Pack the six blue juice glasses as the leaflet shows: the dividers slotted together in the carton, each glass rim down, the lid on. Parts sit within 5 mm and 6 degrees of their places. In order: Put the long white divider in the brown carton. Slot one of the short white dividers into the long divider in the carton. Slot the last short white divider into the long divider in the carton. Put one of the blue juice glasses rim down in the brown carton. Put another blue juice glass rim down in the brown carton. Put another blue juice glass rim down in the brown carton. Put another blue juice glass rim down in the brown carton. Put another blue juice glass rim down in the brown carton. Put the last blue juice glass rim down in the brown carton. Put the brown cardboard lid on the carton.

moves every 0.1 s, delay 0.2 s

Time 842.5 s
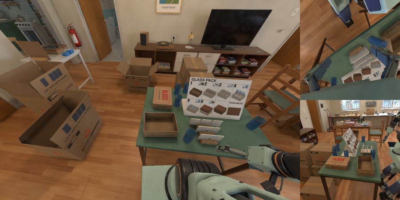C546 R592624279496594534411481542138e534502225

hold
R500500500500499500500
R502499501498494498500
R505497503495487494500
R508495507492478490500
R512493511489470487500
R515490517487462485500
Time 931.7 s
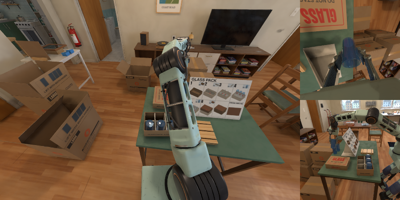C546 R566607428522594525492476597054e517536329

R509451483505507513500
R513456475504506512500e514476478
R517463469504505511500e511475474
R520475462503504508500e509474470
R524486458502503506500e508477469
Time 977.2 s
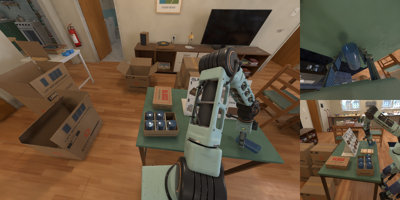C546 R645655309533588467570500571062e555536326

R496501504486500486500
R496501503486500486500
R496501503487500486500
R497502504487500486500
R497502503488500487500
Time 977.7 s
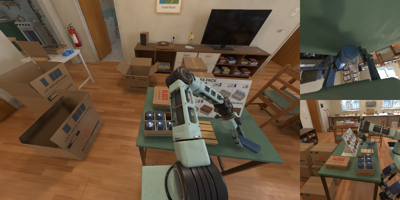C546 R643655311552568449570500571062e531562342

R497501503490500489500
R498500502493500493500
R499501500497500497500
R500500500
hold
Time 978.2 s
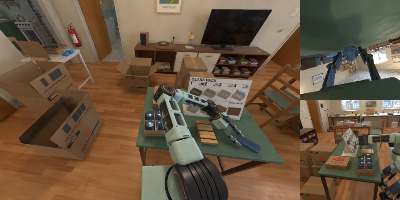C546 R641656313564544437570500571062e518587345

R500500500500500500478
hold
hold
hold
hold
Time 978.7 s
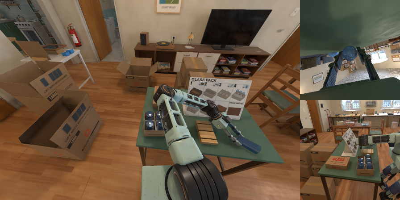C546 R641655313564544437570499571052e517587345

hold
R500490500501500502500
R499478501503500504500
R494469505507500507500e502451496
R488465510511501511500e503436490
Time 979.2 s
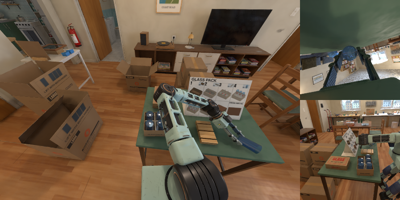C546 R641653313564546438570500571052e517585345

R481467515513501513500
R476471519513501514500
R471476525512501513500
R468481528512501513500
R465485531512500513500e500460476
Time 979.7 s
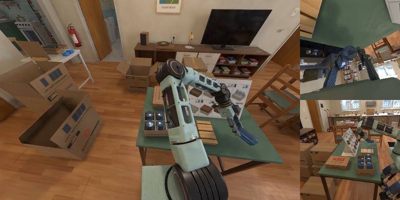C546 R632636321550571451571499571052e519551338

R462487532513500514500e500465476
R458488533513501514500e500468476
R455488532513501514500e501471475
R454489529513501514500e501472474
R452488525513501514500e501473472
